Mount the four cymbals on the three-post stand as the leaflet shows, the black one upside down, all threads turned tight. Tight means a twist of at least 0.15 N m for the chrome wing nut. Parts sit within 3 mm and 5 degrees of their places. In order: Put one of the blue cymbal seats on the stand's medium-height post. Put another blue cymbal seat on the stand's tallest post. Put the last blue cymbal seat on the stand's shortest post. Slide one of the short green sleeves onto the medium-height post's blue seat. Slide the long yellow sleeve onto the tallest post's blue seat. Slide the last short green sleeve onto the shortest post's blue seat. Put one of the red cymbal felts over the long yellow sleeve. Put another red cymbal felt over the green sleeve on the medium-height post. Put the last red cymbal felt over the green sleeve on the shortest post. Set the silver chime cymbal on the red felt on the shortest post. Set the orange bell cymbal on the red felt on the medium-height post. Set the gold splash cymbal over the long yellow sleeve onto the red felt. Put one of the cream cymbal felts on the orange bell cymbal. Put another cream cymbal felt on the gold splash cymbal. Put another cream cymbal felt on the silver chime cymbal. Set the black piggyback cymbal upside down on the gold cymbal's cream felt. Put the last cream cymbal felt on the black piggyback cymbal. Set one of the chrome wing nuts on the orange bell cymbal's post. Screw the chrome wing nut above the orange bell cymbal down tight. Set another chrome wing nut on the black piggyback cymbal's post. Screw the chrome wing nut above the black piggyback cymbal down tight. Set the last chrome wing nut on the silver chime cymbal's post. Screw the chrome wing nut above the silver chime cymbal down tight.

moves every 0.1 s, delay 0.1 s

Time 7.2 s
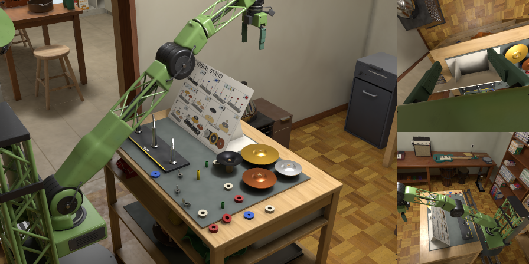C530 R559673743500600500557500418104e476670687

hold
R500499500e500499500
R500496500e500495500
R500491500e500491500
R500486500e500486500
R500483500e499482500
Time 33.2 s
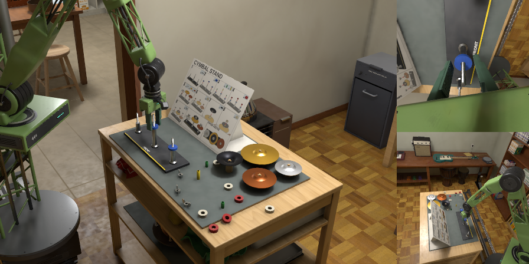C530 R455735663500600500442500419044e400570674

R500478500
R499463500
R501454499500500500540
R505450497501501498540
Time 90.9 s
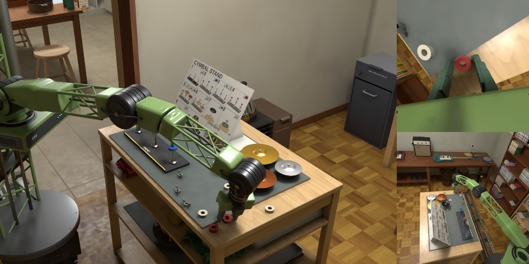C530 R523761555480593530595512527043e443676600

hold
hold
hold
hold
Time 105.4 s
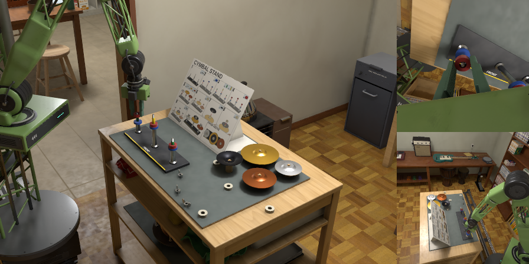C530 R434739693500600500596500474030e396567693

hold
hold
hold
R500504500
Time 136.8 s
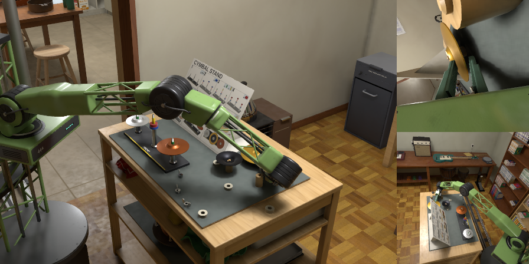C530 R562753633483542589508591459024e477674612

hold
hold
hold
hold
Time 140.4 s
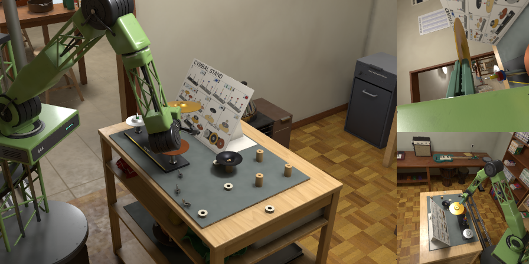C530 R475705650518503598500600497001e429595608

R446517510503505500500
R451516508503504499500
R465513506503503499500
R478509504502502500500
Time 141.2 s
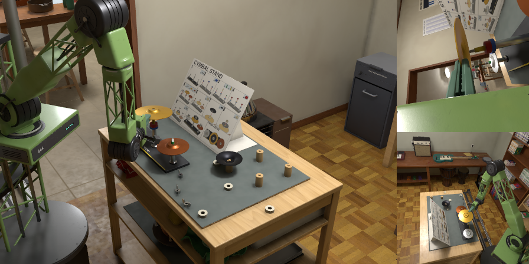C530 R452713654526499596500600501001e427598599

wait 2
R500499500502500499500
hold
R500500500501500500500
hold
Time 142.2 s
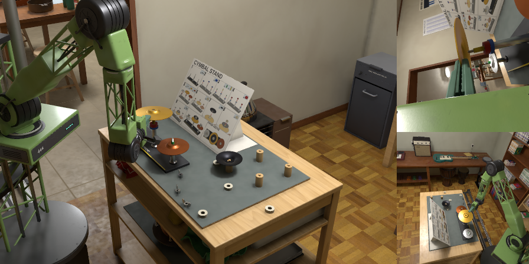C530 R452715654526500596500600500001e428600598

R500510500496500501500
R500509500497500501500
R500508501
R500506500
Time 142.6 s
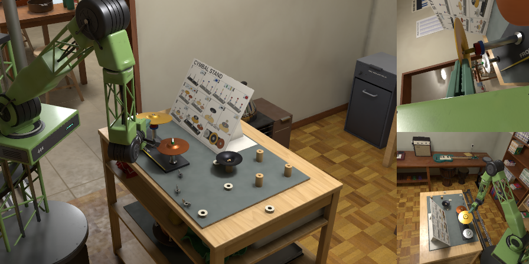C530 R452720654526507596498600493001e428601598

R500504499
R500502498
R499502497502500499500
R499503498503500499500
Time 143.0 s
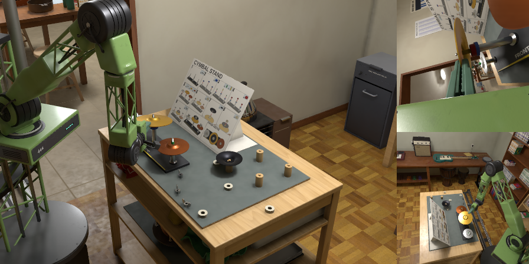C530 R452722654526506596498600494001e429603597

R500503500505500499500
R500502501
hold
hold
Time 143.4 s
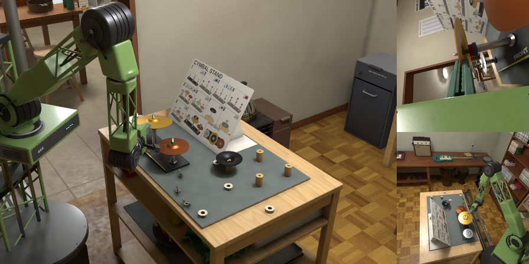C530 R452723654526502596499600498001e432606595

hold
R500500500
R500505501505500498500
R501511502509500497500
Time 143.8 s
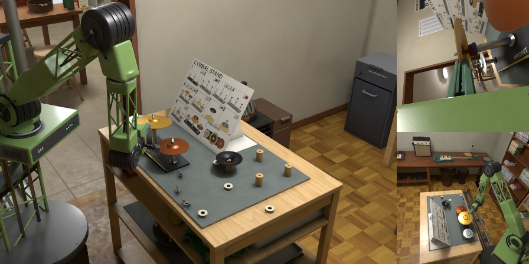C530 R452723654526501596500600499001e433609594

R501513501507500499500
R500509501504500499500
R500505500
R500503500502500500500
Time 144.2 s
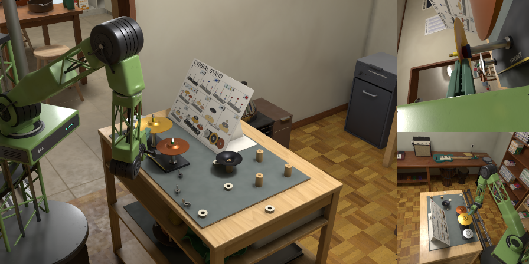C530 R452728654526492596502600507001e439618591

R499500500
R500501500500500500510
hold
hold
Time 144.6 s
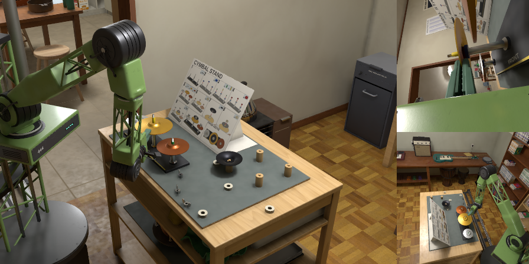C530 R452729654526492596502600508014e439618591

hold
hold
hold
R498500491
R496499480500500500528
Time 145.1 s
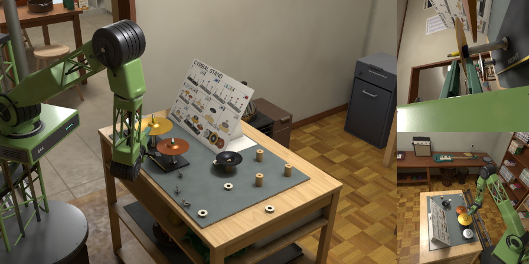C530 R452729654526492596502600508016e439619589

R498495468496500501500
R505491461490500503500
R515487458484500504500
R525488459479500506500
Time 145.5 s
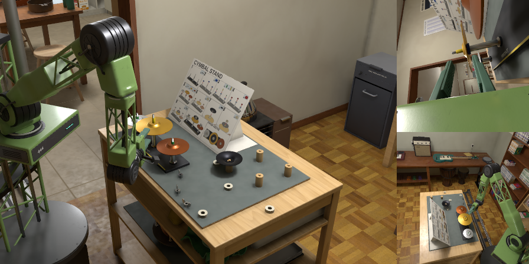C530 R452727641526499596500600501044e430612585

R530498458475500507500
R533513454473501507500
R535522451472501508500
R534525450471500508500
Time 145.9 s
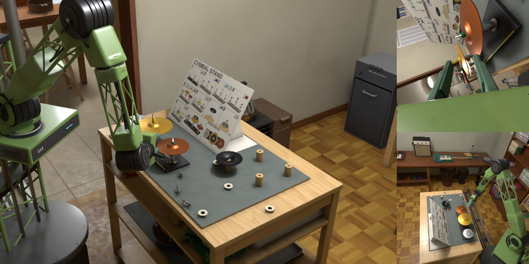C530 R466728619524541588489591461044e417595592

R534525449471500508500
R533525448472501508500
R533524448471501508500
R533524448471500508500
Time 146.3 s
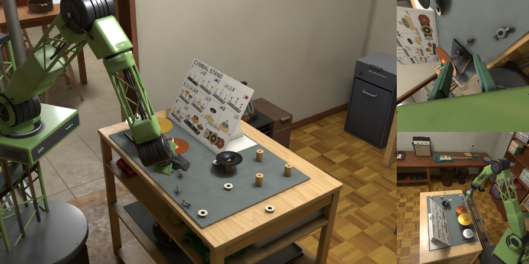C530 R481738596517576563479565427044e420595596

R532523448472500507500
R532522448472500507500
R530521450473500507500
R528520454475500507500
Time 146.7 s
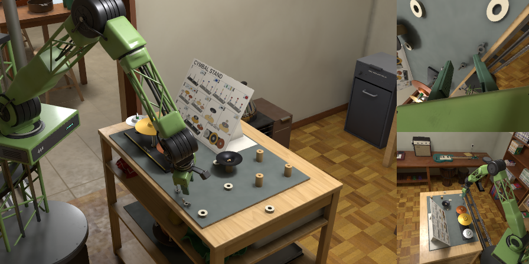C530 R495748573507596527474528407044e429601599

R522517464480500505500
R515513476486500503500
R508507487492500502500
R503504496
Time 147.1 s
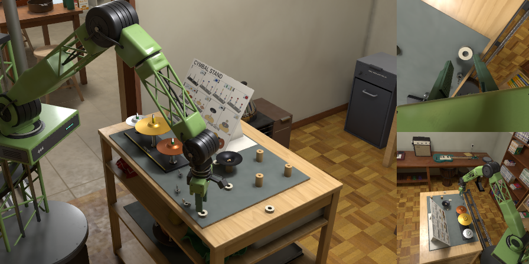C530 R504753559501600502473502404044e435607600

hold
R500500500499500500500
R500501500
hold
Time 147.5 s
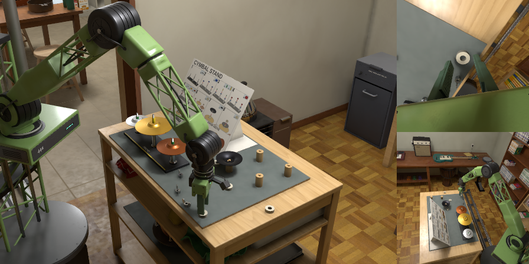C530 R504754558500600500473500404044e436607600

hold
hold
R499507500
R499514500
R500516500
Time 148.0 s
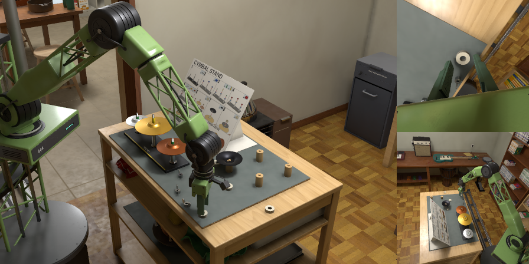C530 R504756558500600500473500404044e437609599

R500513501
R500508501
R500504500
hold
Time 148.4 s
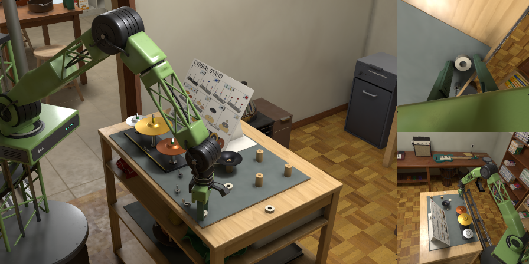C530 R504761559500600500473500404044e438611598

R500500500500500500479
hold
hold
hold
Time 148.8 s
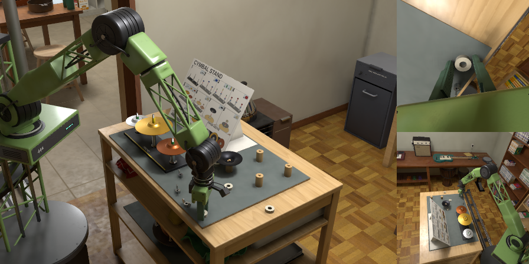C530 R504761559500600500473500404031e438611598

hold
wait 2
R500500500500500500490
hold
hold
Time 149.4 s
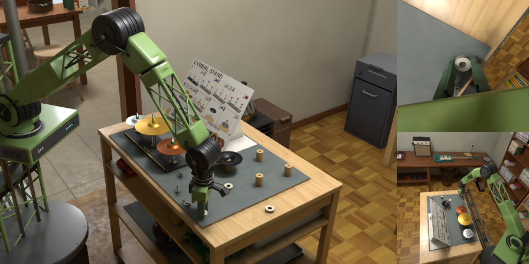C530 R504761559500600500473500404030e438611598

hold
hold
R499490501
R498479505
R492472520
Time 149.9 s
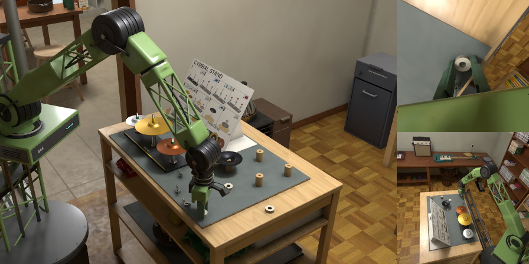C530 R504758559500600500473500404030e436608600

R486473537
R482472549
R480475553
R480477554
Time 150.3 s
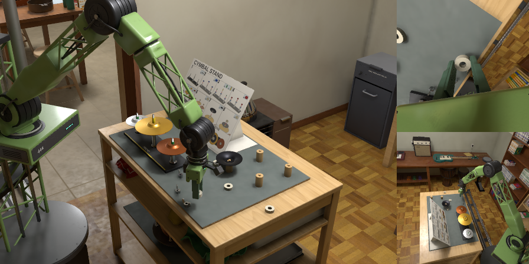C530 R498747573501600499473500404030e431597610

R479476555
R479476555
R480476555
R480477555
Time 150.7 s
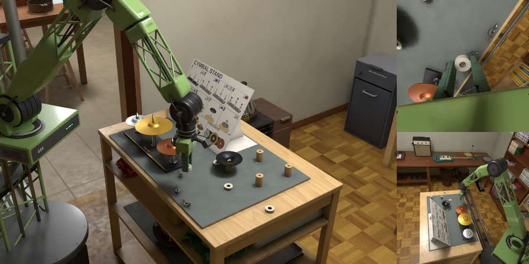C530 R488736600501600499473499404030e421579630

R479477555
R480480553
R482485549
R487494537
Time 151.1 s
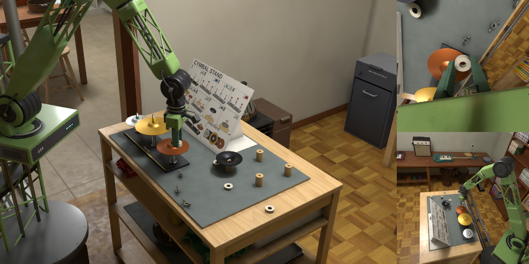C530 R480727621501600499473499404030e413571642

R491501523
R496503511
hold
R500500501
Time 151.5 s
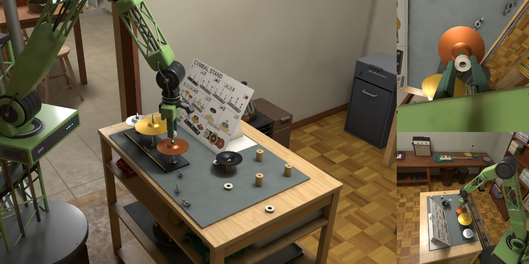C530 R475726633500600500473500404030e411568649

hold
hold
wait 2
R500507500
R500513500
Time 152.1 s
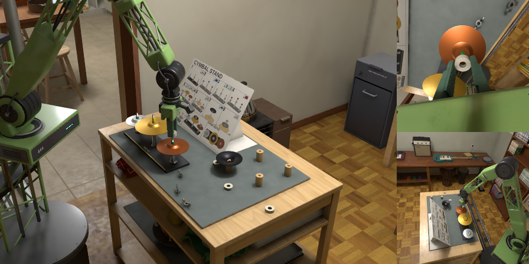C530 R475727633500600500473500404030e411568649

R500516500
R500514500
R500511500
R500508500
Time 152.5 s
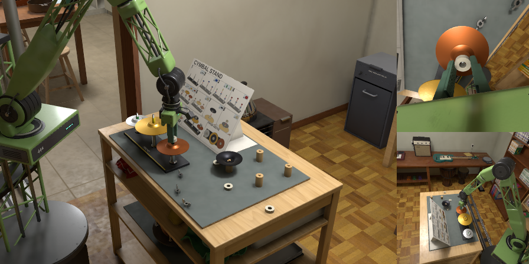C530 R475733633500600500473500404030e415571648

R500504500
hold
hold
R500502500
R500504500
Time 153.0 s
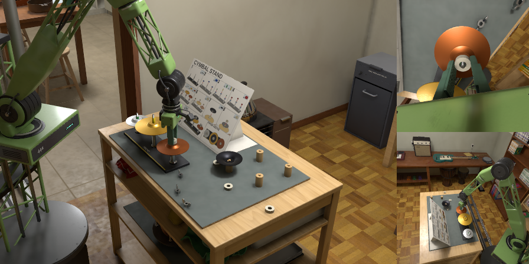C530 R475734633500600500473500404030e417572647

R500503500
R500501500500500500510
hold
hold
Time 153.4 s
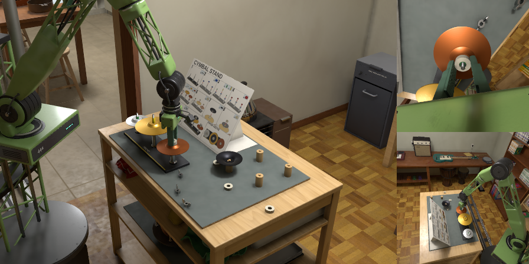C530 R475735633500600500473500404037e418573647

hold
hold
hold
R500491500
R501482499500500500503
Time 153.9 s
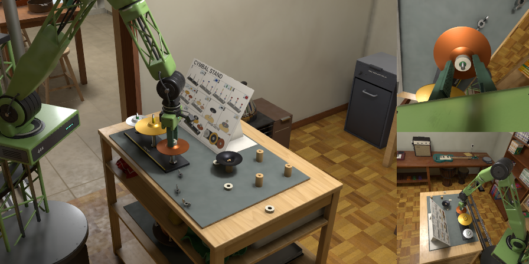C530 R475734633500600500473500404040e416572647

R508476494
R518479487
R530494479
R539512472
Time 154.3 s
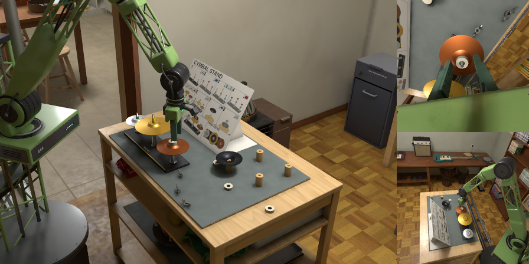C530 R483726628500600500473500404043e415571646

R544522469
R544521469
R545521469
R545522469
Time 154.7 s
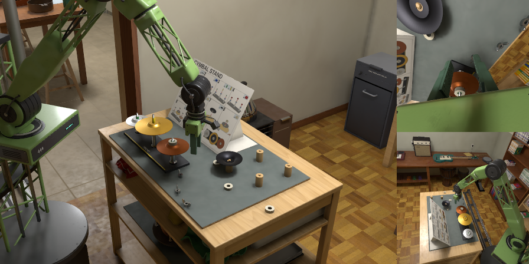C530 R503736614500600500473500404043e430585637

R543523469
R542525470
R537529474
R531530478
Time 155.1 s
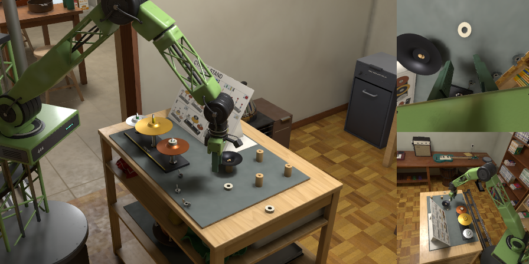C530 R521747601499600500473500404043e444601628

R522524485
R513515491
R506506496
R503503498
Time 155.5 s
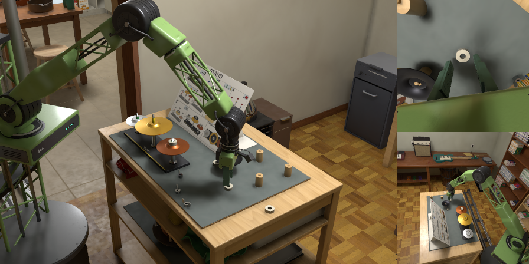C530 R527754597500600500473500404043e449610624

hold
hold
hold
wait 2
R500507500
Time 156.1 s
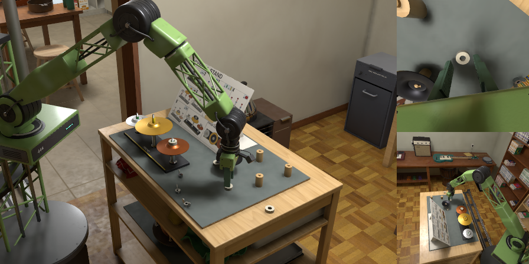C530 R528754596500600500473500404043e450610624

R500514501
R500516501
R500512500
R500508499
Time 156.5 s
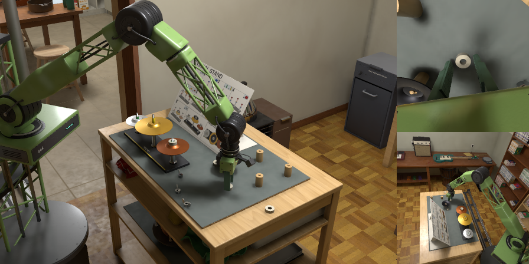C530 R527759597500600500473500404043e452613624

R500504500
hold
R500500500500500500479
hold
